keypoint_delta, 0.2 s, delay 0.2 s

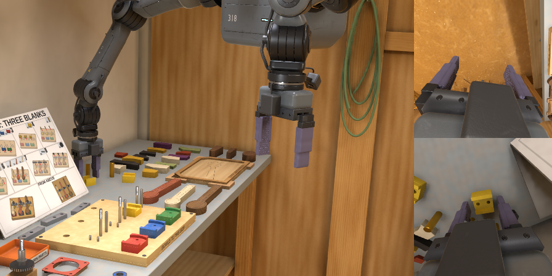R -377 565 1915, 0 100 -1, -69 0 -72, 56. L 149 262 1074, 0 100 0, -59 0 81, 94. Base. Camera 1456, 1 22 98, 100 -4 0

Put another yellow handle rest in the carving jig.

R501514500499501501499501501 L500500500 B500500500
